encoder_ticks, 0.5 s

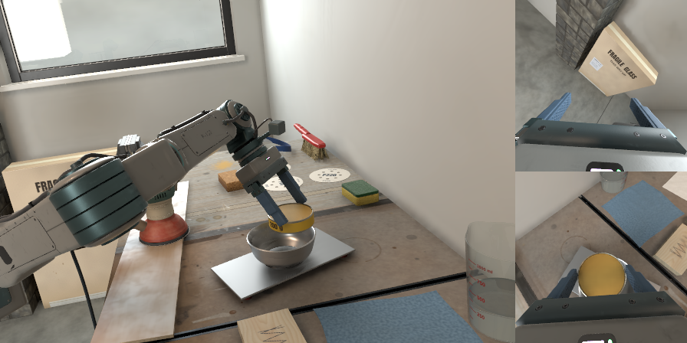R joints 6 115 104 82 -93 -86, 443 -668 126, 7 -55 -83, -99 -13 0, 89. L joints 27 102 109 72 -90 -84, 469 647 186, 47 49 -73, 88 -23 42, 110. Torso joints 515. Camera -250 -1110 496, 76 56 -33, 56 -82 -11
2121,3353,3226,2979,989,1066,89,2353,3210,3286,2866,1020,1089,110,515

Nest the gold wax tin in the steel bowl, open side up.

2136,3354,3265,2992,957,1114,79,2356,3206,3286,2864,1017,1087,110,515
